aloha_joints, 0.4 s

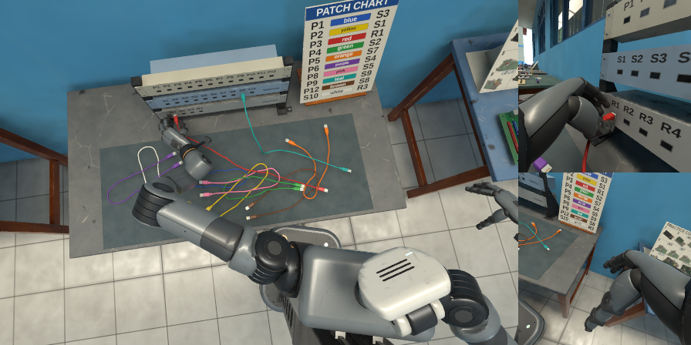R joints -52 50 53 138 97 -70 -4, 310 -420 224, -7 29 -95, 98 18 -2, 96, tips 17 -13 122, 29 106 123, 6 107 125, -18 107 121. L joints 61 89 -128 93 -20 -67 -151, 518 608 108, 80 22 -56, -6 -90 -44, 24, tips 17 -28 124, 26 -71 126, 6 -65 125, -13 -40 67. Torso joints 678. Base. Camera 126 240 1196, 21 3 -98, 12 -99 0
[1.058, 1.552, -2.226, 1.629, -0.354, -1.177, -2.636, 0.25, 0.017, -0.028, 0.124, 0.026, -0.071, 0.126, 0.006, -0.065, 0.125, -0.013, -0.040, 0.067, -0.915, 0.880, 0.919, 2.410, 1.691, -1.214, -0.062, 1.00, 0.017, -0.013, 0.122, 0.029, 0.106, 0.123, 0.006, 0.107, 0.125, -0.018, 0.107, 0.121, 0.678, 0.000, 0.000, 0.000]

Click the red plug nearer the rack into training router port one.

[0.957, 1.485, -2.164, 1.621, -0.283, -1.331, -2.352, 0.21, 0.017, -0.028, 0.123, 0.025, -0.065, 0.125, 0.006, -0.065, 0.125, -0.013, -0.040, 0.067, -0.915, 0.881, 0.918, 2.409, 1.690, -1.214, -0.061, 1.00, 0.017, -0.013, 0.122, 0.029, 0.106, 0.124, 0.006, 0.107, 0.125, -0.018, 0.107, 0.121, 0.678, 0.000, 0.000, 0.000]
